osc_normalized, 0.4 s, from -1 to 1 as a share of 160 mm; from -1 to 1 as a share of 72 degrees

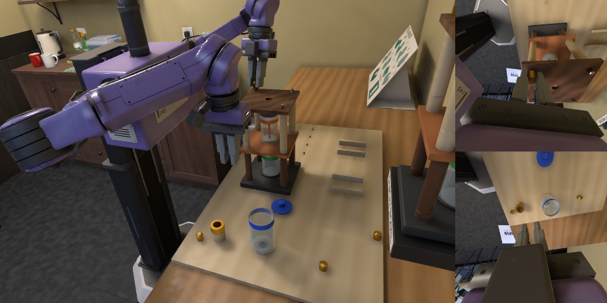R 448 -270 266, 0 0 -100, 100 0 0, 13. L 401 56 313, -7 -25 -97, 97 -25 0, 17. Base. Camera 696 -769 627, -38 76 -53, 92 39 -10

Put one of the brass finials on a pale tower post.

[0.000, 0.000, 0.000, 0.000, 0.000, 0.000, 0.72, 0.002, -0.001, -0.044, 0.000, 0.000, 0.000, 1.00, 0.000, 0.000, 0.000]
